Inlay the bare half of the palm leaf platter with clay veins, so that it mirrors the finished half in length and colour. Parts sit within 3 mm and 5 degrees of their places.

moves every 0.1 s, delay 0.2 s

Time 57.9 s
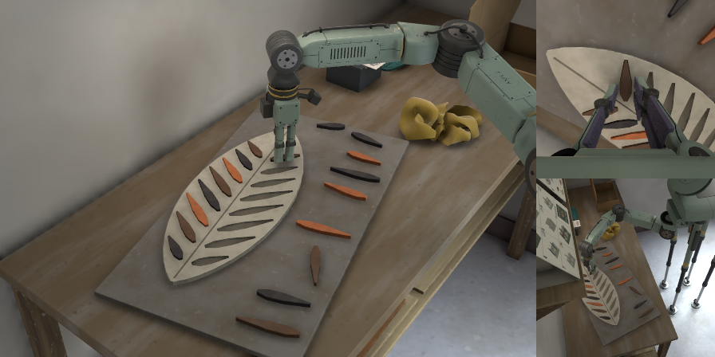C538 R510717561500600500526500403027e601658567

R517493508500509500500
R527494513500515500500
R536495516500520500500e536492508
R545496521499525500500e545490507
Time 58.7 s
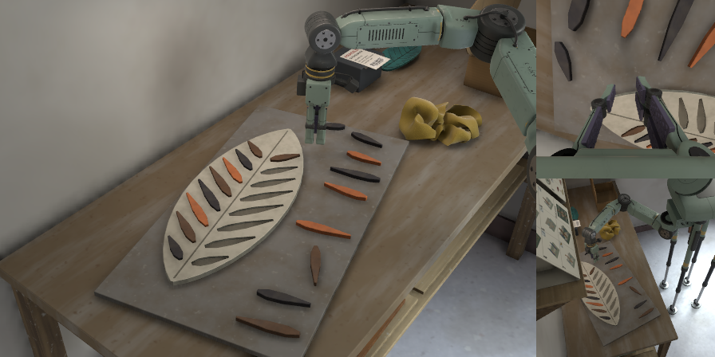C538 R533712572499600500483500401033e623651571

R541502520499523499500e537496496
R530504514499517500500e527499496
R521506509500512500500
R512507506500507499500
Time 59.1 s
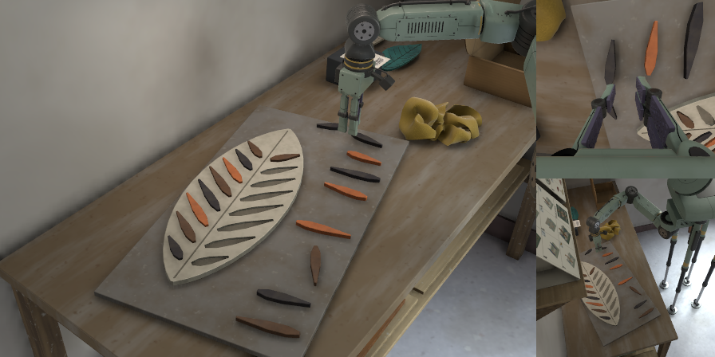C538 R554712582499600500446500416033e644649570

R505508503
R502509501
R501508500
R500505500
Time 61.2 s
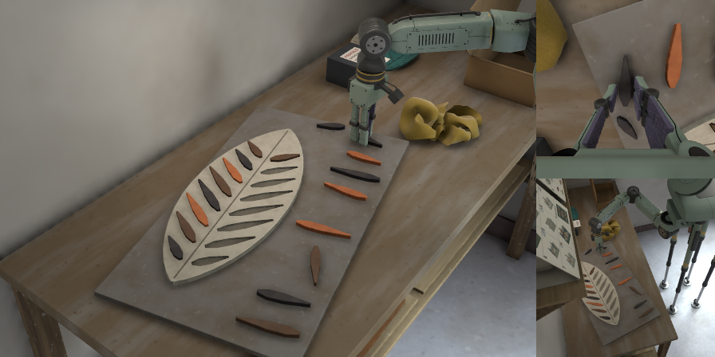C538 R560722585500600500436500423027e649653571

hold
hold
hold
R500493500e500493498
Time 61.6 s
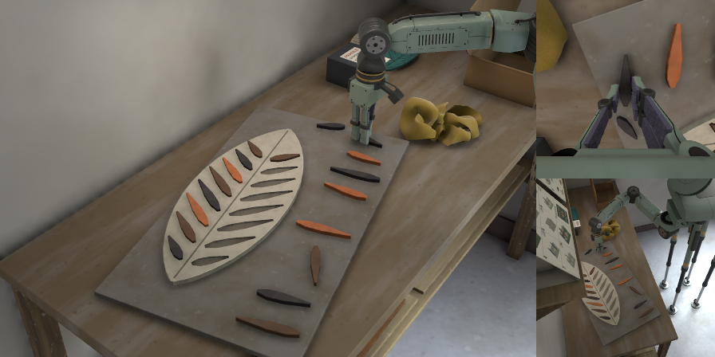C538 R560722585500600500436500423019e649653571

R500487500
R499486500
R497490498500499500500
R492491495500496500500
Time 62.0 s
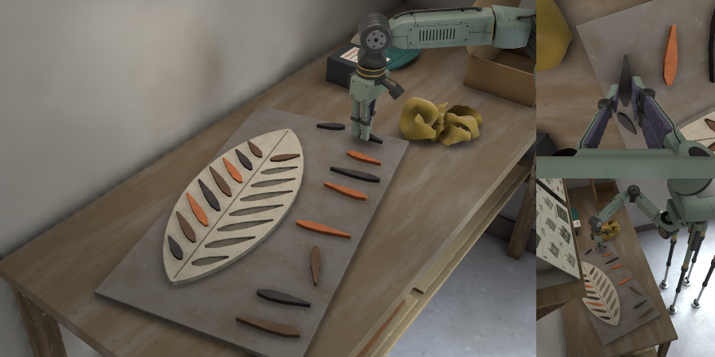C538 R560718585500600500436500423019e649651570

R485492491500492500500
R476493485500488500500
R468495480500484500500e471498503
R461495476500480500500e463498502
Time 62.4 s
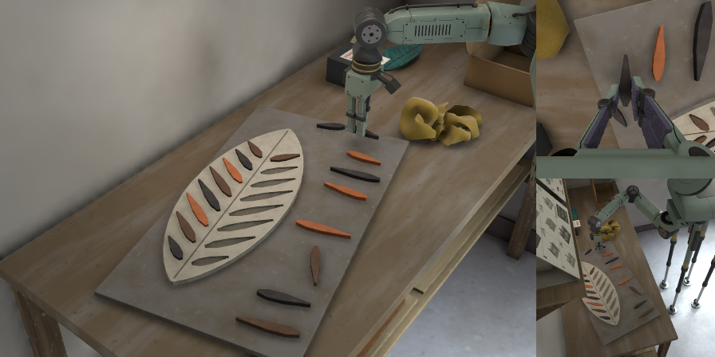C538 R555714582500600500443500418019e646650570

R455495472500477500500e457501501
R452496469500476500500e454503499
R451497469501476501500e452504497
R452499470501476501500e452505494
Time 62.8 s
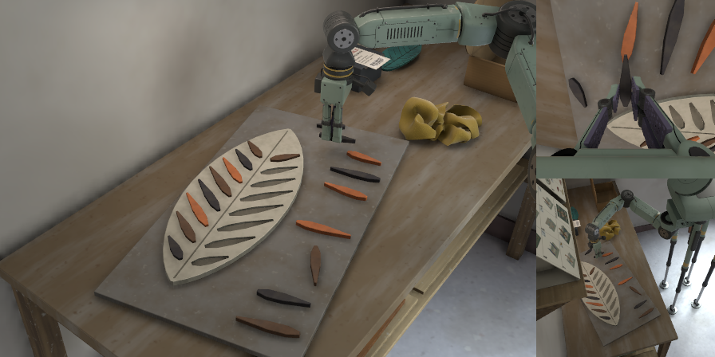C538 R537712570501600500471500404019e630650571

R453500470500476501500e452506491
R459501474500479500500e459507490
R464502477500482500500e463506489
R474504484500487501500
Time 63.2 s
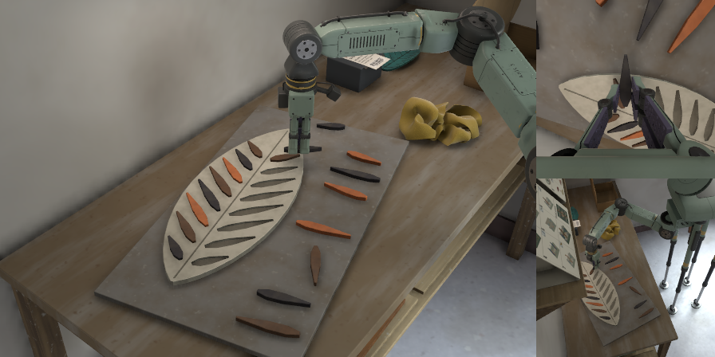C538 R517712557500600500507500400019e609652568

R482505489500491501500
R490506494500495501500
R495508496
R499508499500499500500
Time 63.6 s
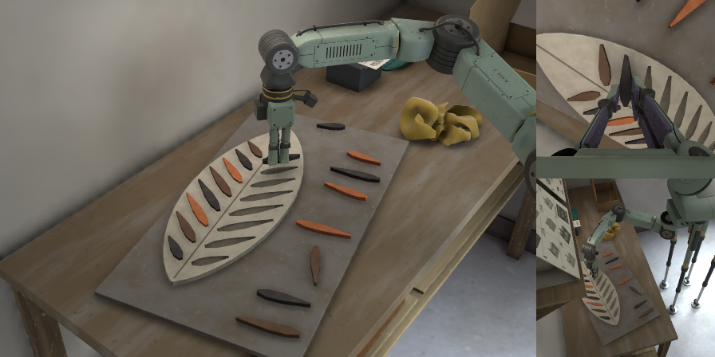C538 R507713550500600500525500403019e596654564

R500506500
R500505500
R500504500
hold
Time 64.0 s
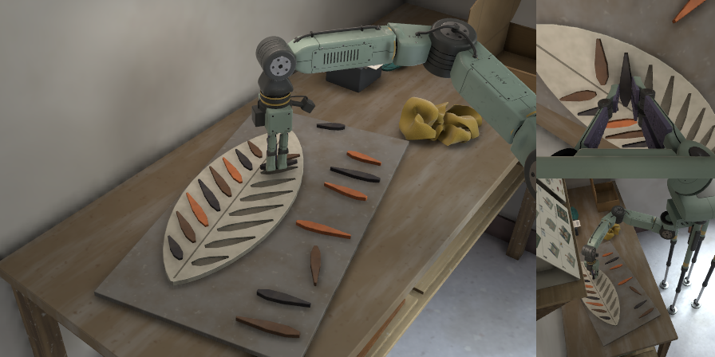C538 R506716550500600500526500404019e595656564

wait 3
R500501500
R500502500
R501504500
R501505500
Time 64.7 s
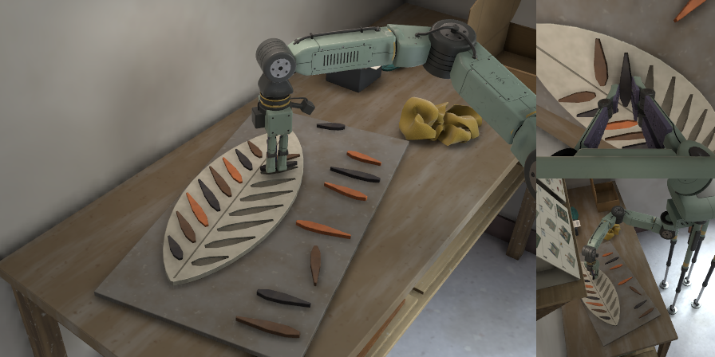C538 R506717550500600500526500403019e595657564

R500505500
R500505500
hold
hold
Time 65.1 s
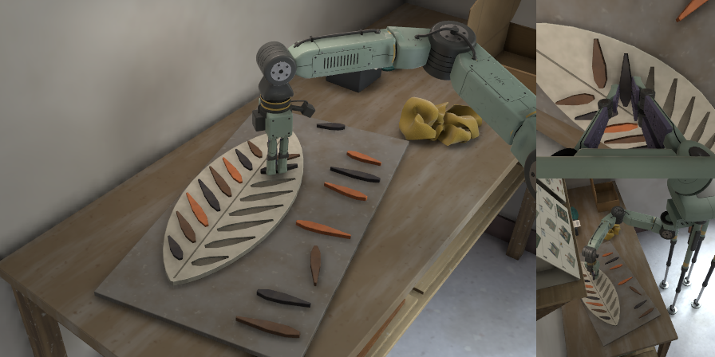C538 R506719550500600500526500403019e595658565

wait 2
R499501500500500501510
R499500500500500501508
R500500500500500500500
hold
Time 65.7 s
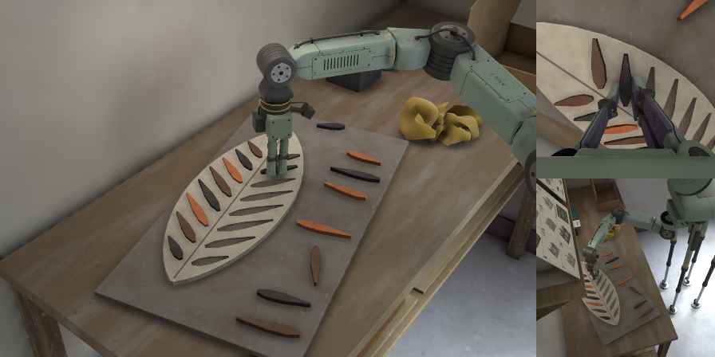C538 R506720550500600500526500403019e595659565

hold
hold
R500493500e501494499
R500488500500500500505e500491498
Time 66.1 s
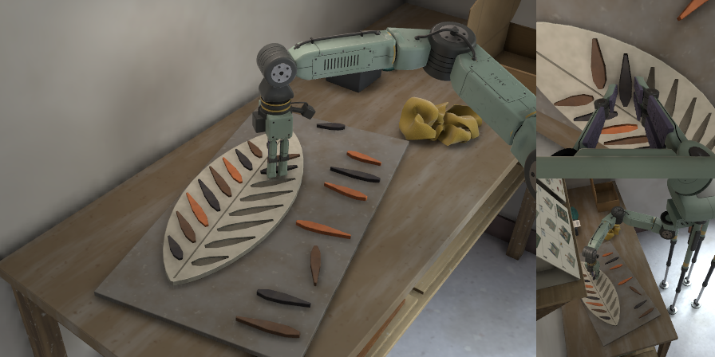C538 R506720550500600500526500403027e595659565

R501487501e500491498
R502490503500501500500
R507492509500502500500
R513494516500504500500
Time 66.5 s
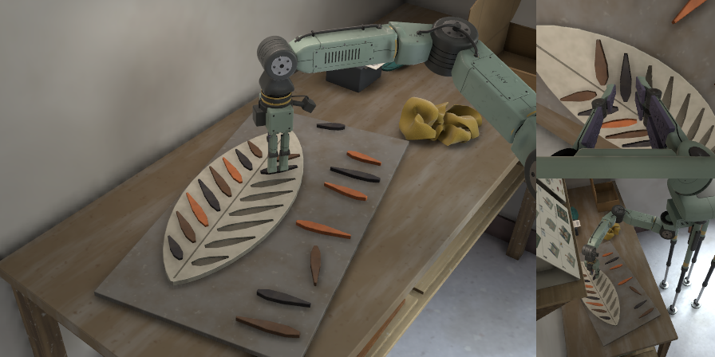C538 R506715550500600500526500403032e596656564

R521495526500506500500
R528495534500507500500e530497510
R535496543499509500500e538497511
R540498548499511500500e540498510
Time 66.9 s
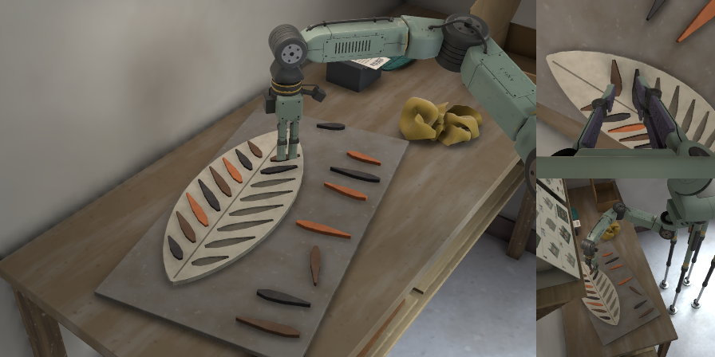C538 R513713559500600501519501402032e602655567

R542499551500511500500e539499508
R541500550500511499500e535501506
R537501545500510499500e530501504
R531503538500508500500e524500502
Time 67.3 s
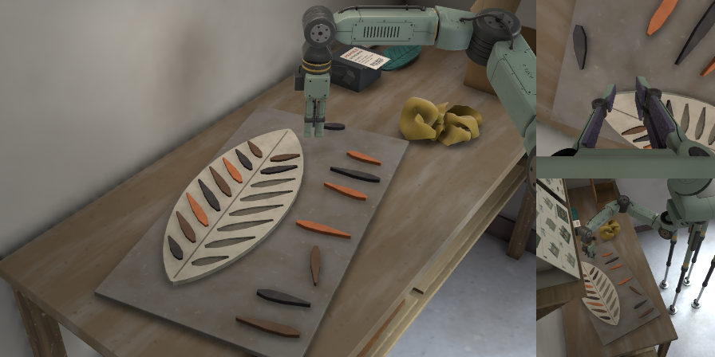C538 R531712580499600500503500400032e619654571

R523504529501506500500e517501501
R515505520501505499500
R509507511
R504508505500501500500
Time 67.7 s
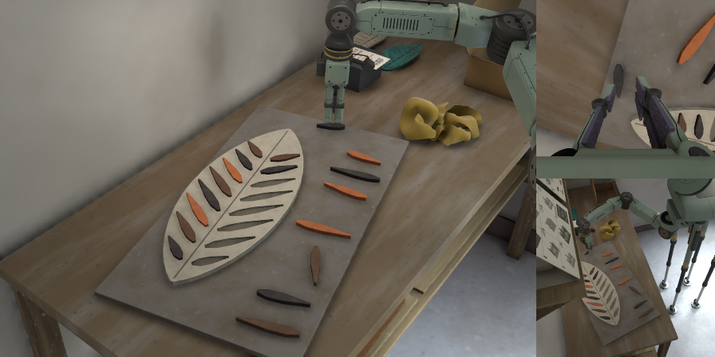C538 R543713595499600500492500400032e630654572

R502508502
R501508500
R500505500
hold
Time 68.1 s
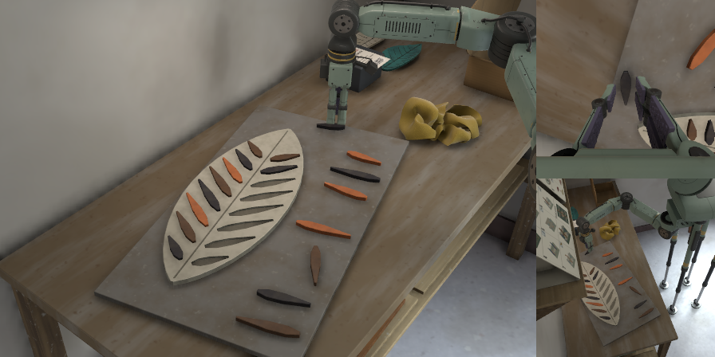C538 R544716598500600500490500400032e632656573

hold
hold
R499504500
R499509500
R499510500
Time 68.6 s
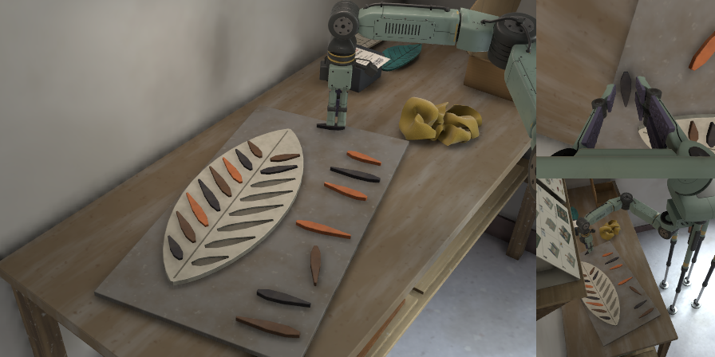C538 R544717598500600500490500400032e632657573

R500509500
R500505500
R500503500
hold
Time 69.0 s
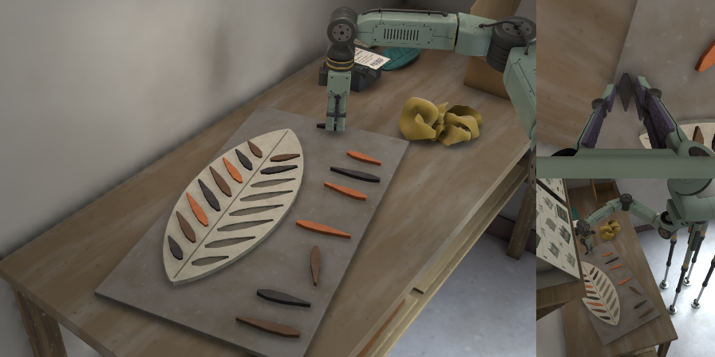C538 R544721598500600500490500400032e631659574

R500500500500500500495
hold
hold
hold
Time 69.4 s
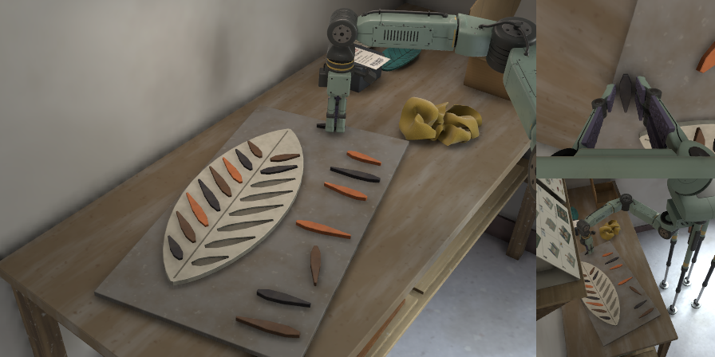C538 R544722598500600500490500400030e631660574

R500500500500500500487
hold
hold
hold
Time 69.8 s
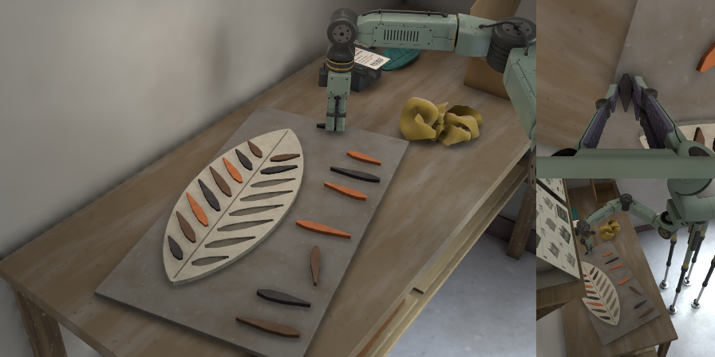C538 R544722598500600500490500400020e631660574

hold
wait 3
R500493500
R500487500
R499487499500499500500
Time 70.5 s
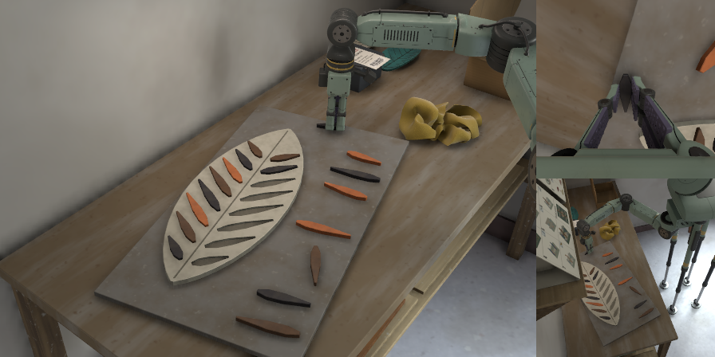C538 R544722598500600500490500400019e631660574

R498492497500497500500e499492498
R495494491500492500500
R491495484500487500500
R484495475500479500500
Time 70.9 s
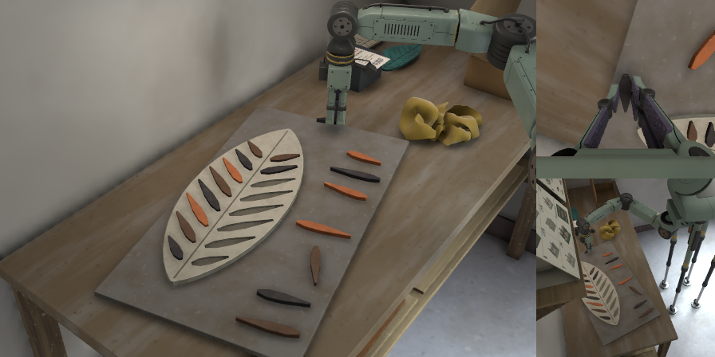C538 R544717597500600500492500400019e631657573

R478495466500471500500
R473496457500463499500e478498498
R470496451500458500500e473498497
R467496447500456500500e469501496
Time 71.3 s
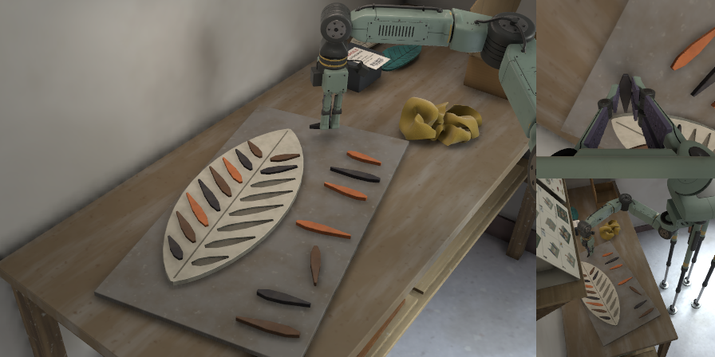C538 R537715587500600500523500403019e627657573

R466496445500454500500e464502494
R467497446499454500500e463502492
R466497445499453500500e461504490
R466498445500453500500e458505487
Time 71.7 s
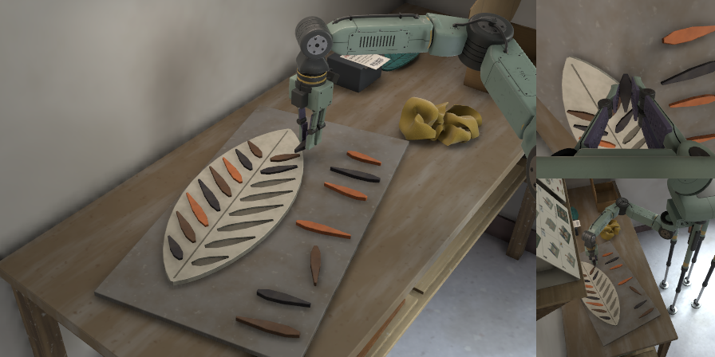C538 R524713564500600501577500437019e614656571

R467499445500454500500e458505484
R467499447500455501500e458504481
R466498445499454501500e458504478
R467499446499454501500e458505475
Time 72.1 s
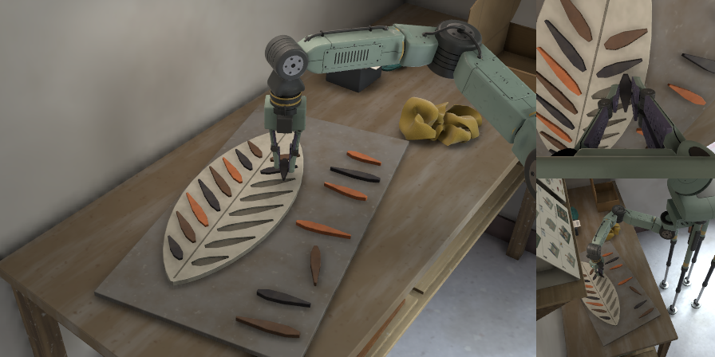C538 R509712540501600501600499502019e596658565

R467500447500454501500e458505471
R467501447500454501500e458505467
R466501445500453501500e458504462
R467501446500455501500e461504459
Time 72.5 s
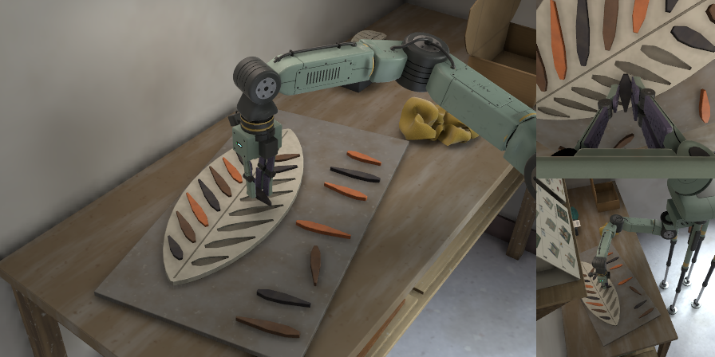C538 R495712517500600500576500565019e577660554

R468502448500456501500e463505456
R471503455500461501500e469504458
R476503461500466501500e475503462
R482503471500475501500e485502472
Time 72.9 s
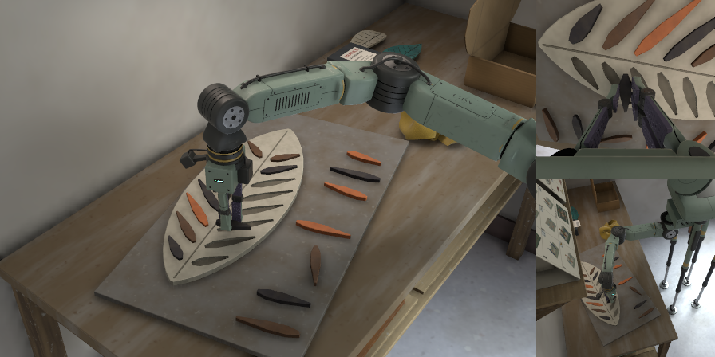C538 R481712493501600500518500598019e560662536

R488504481500483501500
R493505490500490501500
R496506496
R498506499500499500500
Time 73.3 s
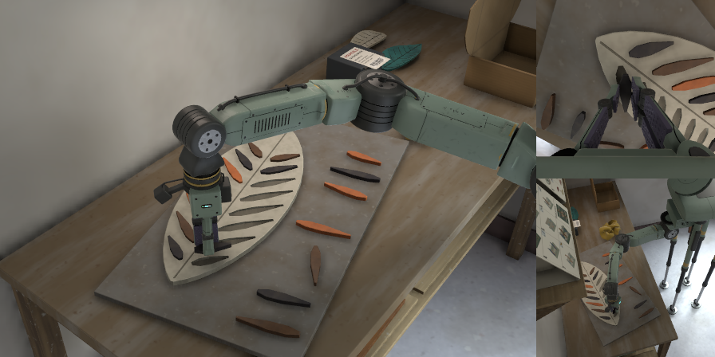C538 R473714480500600500478500598019e552663522

R500506500
R500505500
R500504501
hold
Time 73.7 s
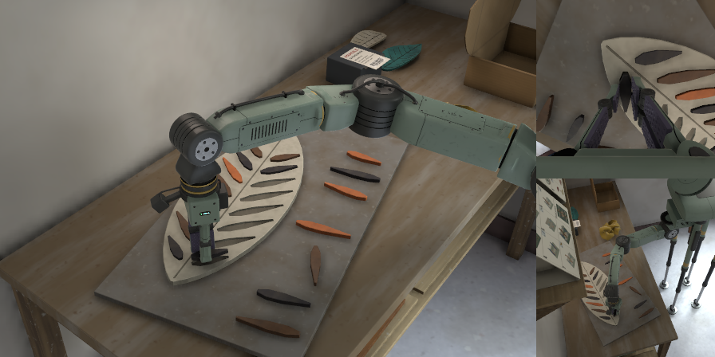C538 R472716479500600500474500597019e551665521

R500501500
hold
hold
R500501500
R500502500
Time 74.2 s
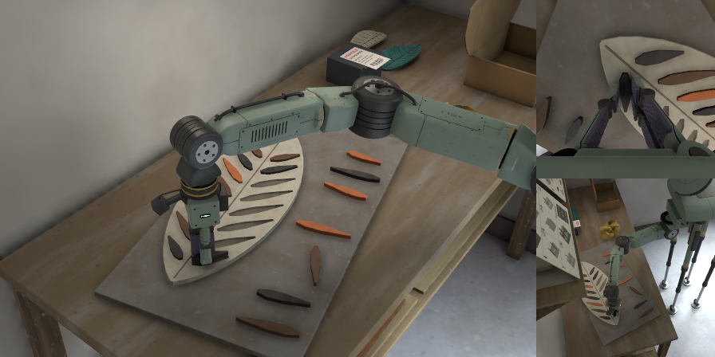C538 R472718479500600500474500597019e551665521

R500503500
R500504500
R500505500
R500505500
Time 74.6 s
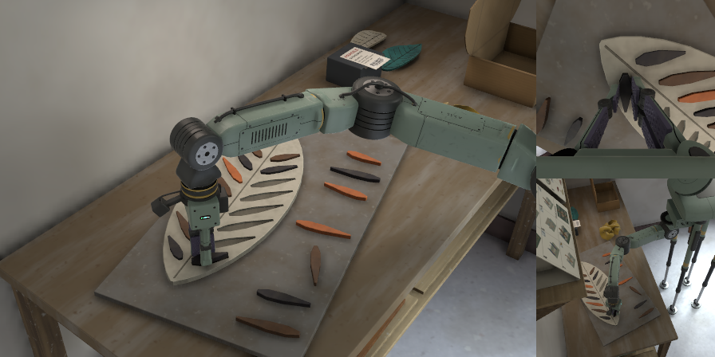C538 R472719479500600500474500597019e551666521

hold
hold
hold
R500501500500499500510
R500501500500499500508
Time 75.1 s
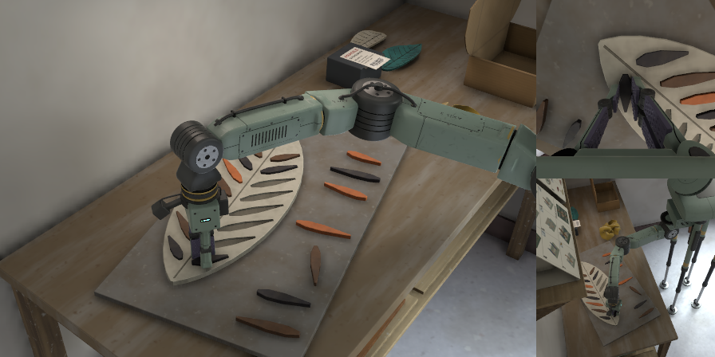C538 R472720479500600500474500597019e551667521

R500500500
hold
hold
hold
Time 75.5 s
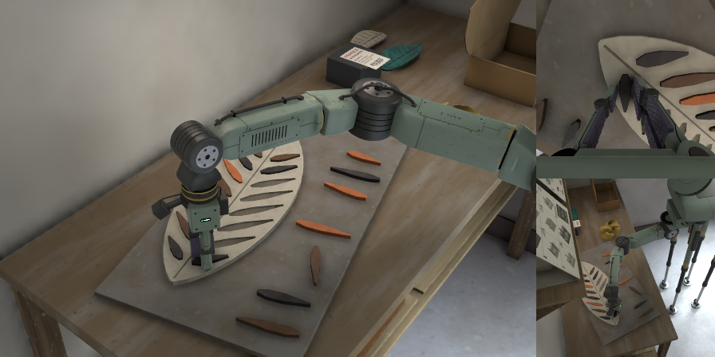C538 R472720479500600500474500596027e551667521

R500494500
R501488500500500500506
R501486499500501500500
R503489496500502500500
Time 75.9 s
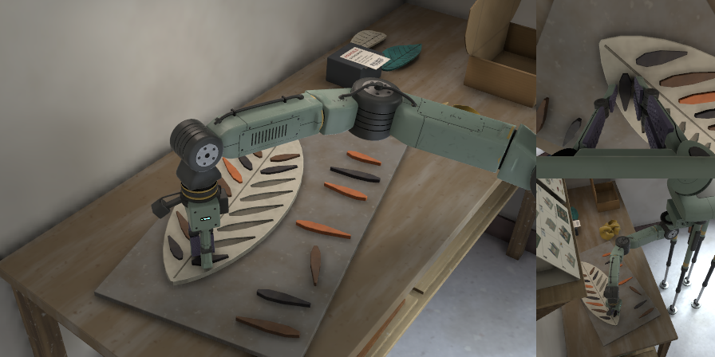C538 R472718479500600500474500596027e551667521

R509492489500505500500
R515493482500508500500e503493504
R524494471500512500500e503492504
R531496461500516500500e502494502
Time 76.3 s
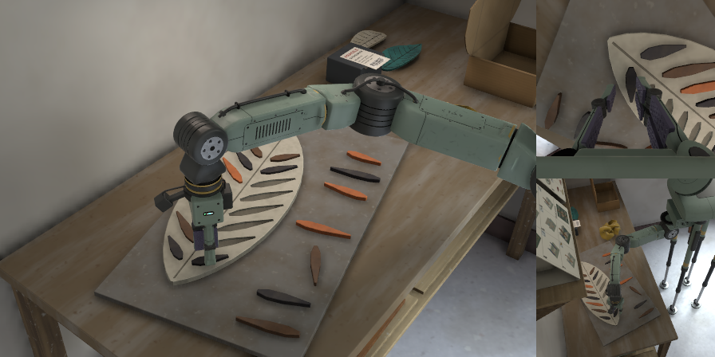C538 R475714475500600500479500598033e552664521

R537498454500519500500e500495498
R539498451499521499500e499495495
R539499452499520499500e496496490
R535501457500518499500e496496489
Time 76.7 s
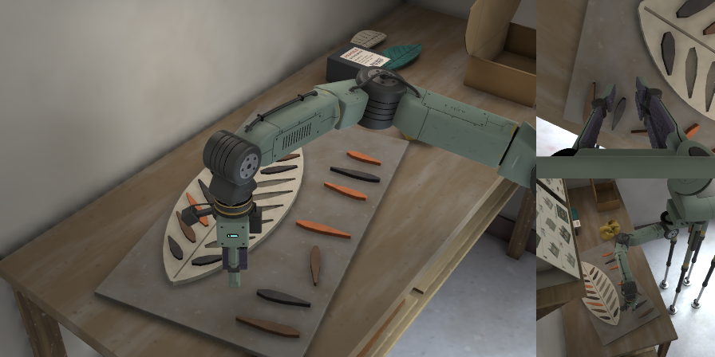C538 R489712458499600501504499600033e553661522

R527504467500514500500e496498490
R519506476499510500500e496500491
R511508486499506499500
R505509494499503499500
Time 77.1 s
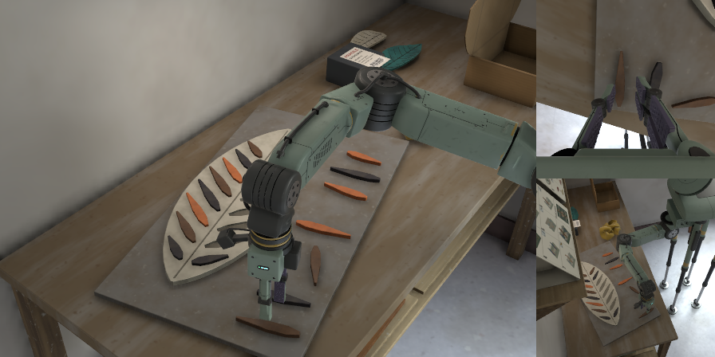C538 R503713442499600501528499596033e551659518

R502509498
R500508499500500500500
hold
hold
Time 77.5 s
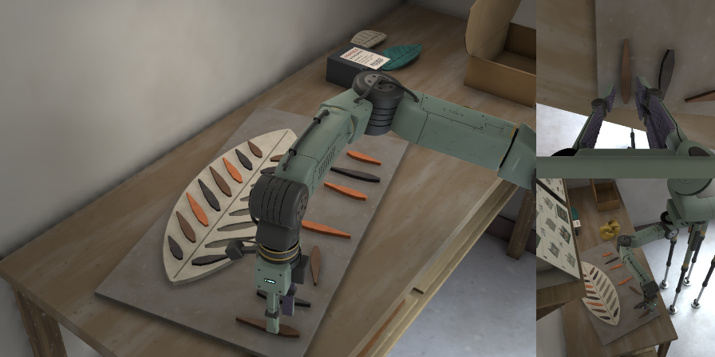C538 R505717439500600500532500595033e550661517

R500500500
hold
R500501500
R500504500
R500508501
R500510501
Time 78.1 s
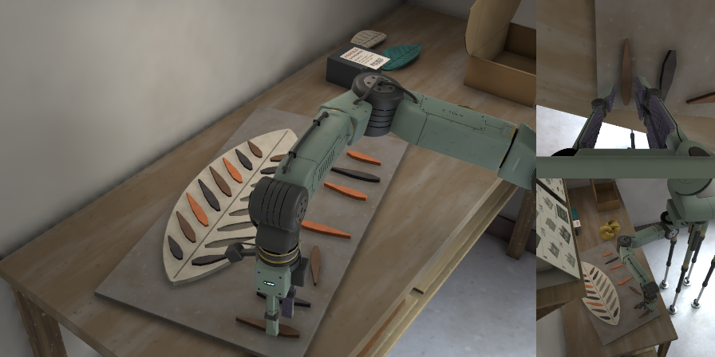C538 R505718439500600500532500595033e550662517

R500509500
R499505500
R499502500
R500501500
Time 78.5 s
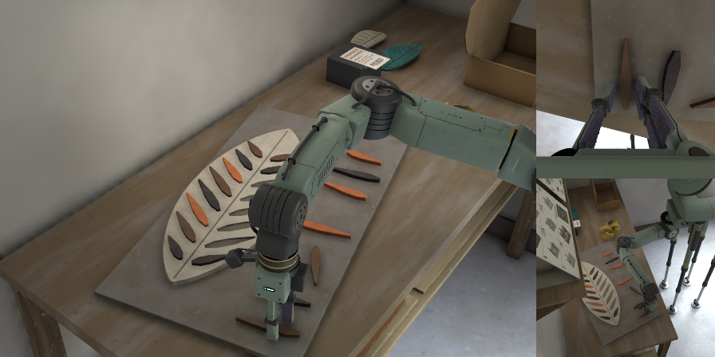C538 R505721439500600500532500595033e550664518

R500501500500500500495
R500500500
hold
hold
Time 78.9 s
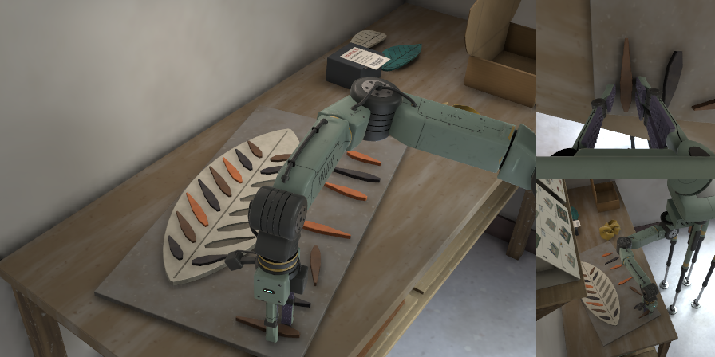C538 R505722439500600500532500595032e550664517

R500500500500500500486
hold
hold
hold
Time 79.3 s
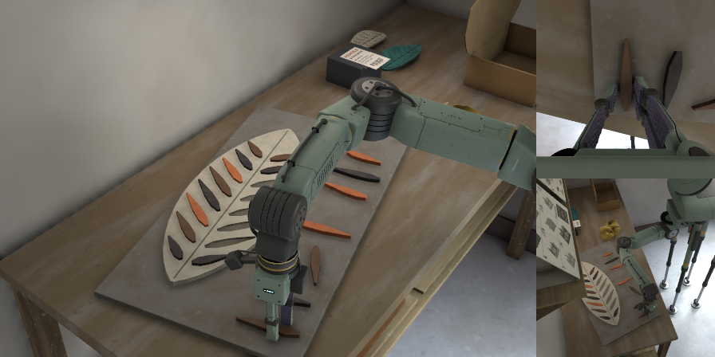C538 R505722439500600500532500595024e550664517

hold
hold
R500493500
R500487500
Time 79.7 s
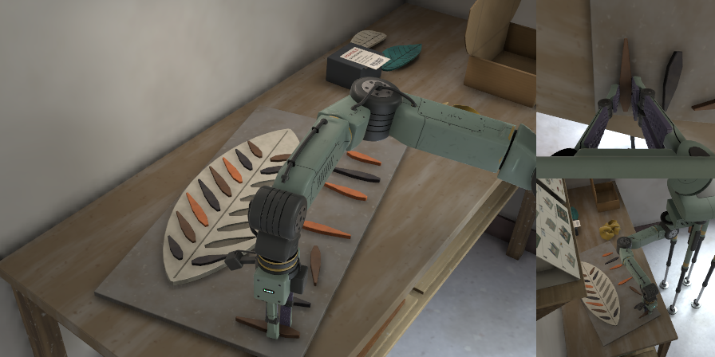C538 R505722439500600500532500595019e550664517

R500486501500501500500
R500490503500503500500e502491501
R499493510500508500500
R499494517500514500500
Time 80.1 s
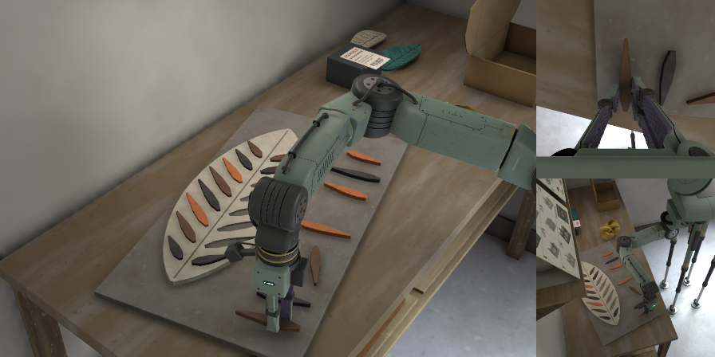C538 R505717439500600500533500594019e550663517

R498494527500522500500
R497494536500530500500e513493524
R497495546500538499500e518491530
R497496552500543499500e521492532
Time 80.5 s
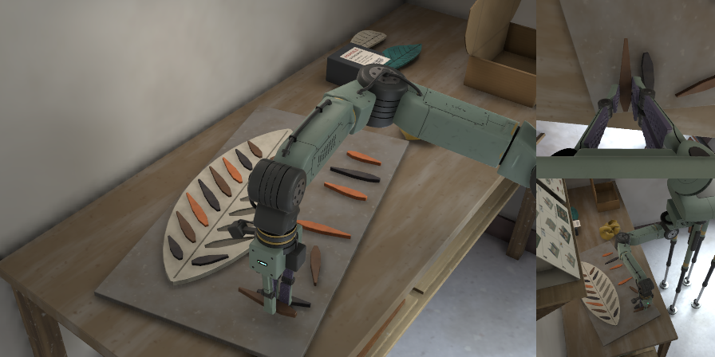C538 R504715448499600500557500582019e553660523

R496496557500546500500e524493533
R496496557500547500500e524494530
R496497557501548500500e525492527
R496498557501548499500e524493524
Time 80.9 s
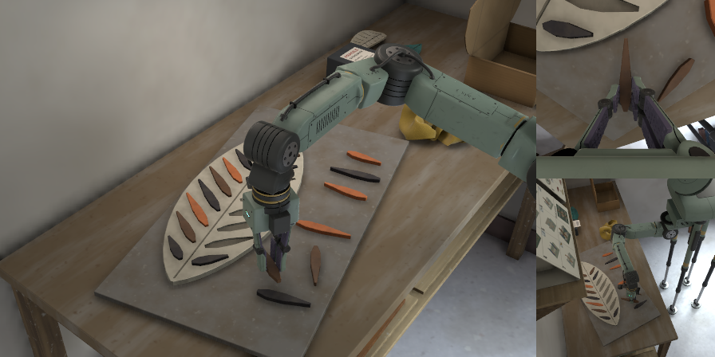C538 R502713472500600500595501530019e562657537

R496499558500549500500e524493522
R496499556500547500500e523493519
R496500557501547500500e521493516
R496500555501545500500e519495514
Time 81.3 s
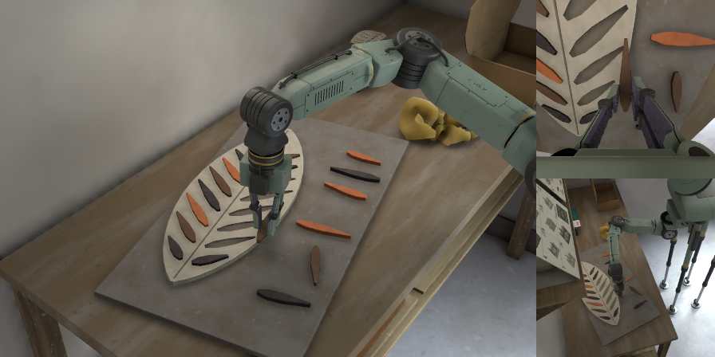C538 R500712496500600500591500460019e573654548

R496502549501541500500e515498511
R497503541500534500500e511499508
R498504531500526500500e509499506
R499504521501518500500
